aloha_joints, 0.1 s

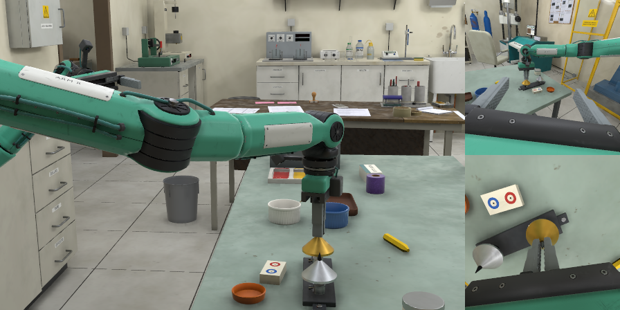R joints 70 29 -68 43 -111 85 -116, 779 -372 87, 0 0 -100, 79 61 0, 7. L joints 23 24 -6 117 -85 67 -44, 549 114 348, 24 -97 -7, -97 -24 -9, 110. Torso joints 691. Camera 9 -1286 509, 51 83 -22, 85 -53 -1
[0.402, 0.424, -0.113, 2.041, -1.475, 1.178, -0.777, 1.00, 1.220, 0.507, -1.183, 0.757, -1.934, 1.485, -2.018, 0.06, 0.691]

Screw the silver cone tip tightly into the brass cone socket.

[0.401, 0.424, -0.113, 2.041, -1.475, 1.177, -0.777, 1.00, 1.199, 0.502, -1.121, 0.761, -1.982, 1.503, -1.557, 0.04, 0.692]
